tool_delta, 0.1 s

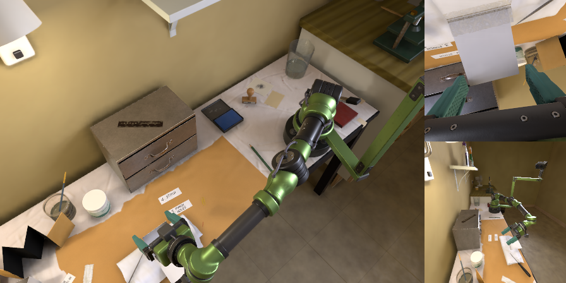R -153 818 296, -61 55 57, -73 -9 -68, 94. Camera 921, 0 82 58, 100 0 0

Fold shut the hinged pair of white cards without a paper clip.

R493500496505511513501
